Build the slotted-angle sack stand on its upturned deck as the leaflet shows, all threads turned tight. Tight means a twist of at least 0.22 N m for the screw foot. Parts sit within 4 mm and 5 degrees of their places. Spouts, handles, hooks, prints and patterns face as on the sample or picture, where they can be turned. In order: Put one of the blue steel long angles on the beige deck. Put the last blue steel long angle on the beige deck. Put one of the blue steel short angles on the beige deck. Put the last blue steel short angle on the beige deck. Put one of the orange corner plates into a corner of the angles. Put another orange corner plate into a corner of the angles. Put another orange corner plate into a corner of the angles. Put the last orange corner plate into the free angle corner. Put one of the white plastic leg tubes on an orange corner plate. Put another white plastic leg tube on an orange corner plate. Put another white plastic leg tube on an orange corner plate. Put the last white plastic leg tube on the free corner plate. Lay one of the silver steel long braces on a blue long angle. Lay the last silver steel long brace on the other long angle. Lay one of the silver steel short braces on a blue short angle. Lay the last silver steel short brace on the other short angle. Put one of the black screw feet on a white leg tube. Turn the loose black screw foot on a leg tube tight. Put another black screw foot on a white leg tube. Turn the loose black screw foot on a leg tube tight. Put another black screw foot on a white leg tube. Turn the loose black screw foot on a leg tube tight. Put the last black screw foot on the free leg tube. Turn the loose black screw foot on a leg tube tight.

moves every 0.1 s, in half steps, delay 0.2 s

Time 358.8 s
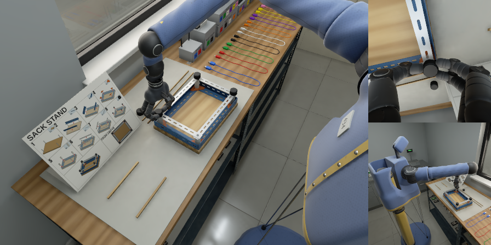C550 R468722447499600500421499439025t500476658i515522660m485524660e553597502

R496498500502540500500
R498498502500542500500m500484491e500506498
R498498502500542498500e494490496
R498498502500540498500
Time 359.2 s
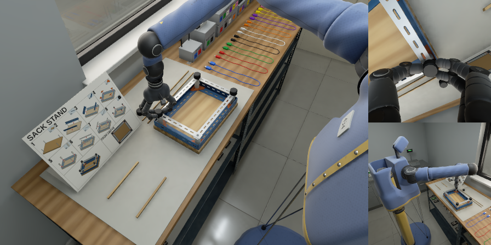C550 R467722447499600500405499468025t500476658i515522660m485524660e553599502

R498498502500534500500e492484494
R498498502502524500500
R498498502502518498500
R498498502500516498500
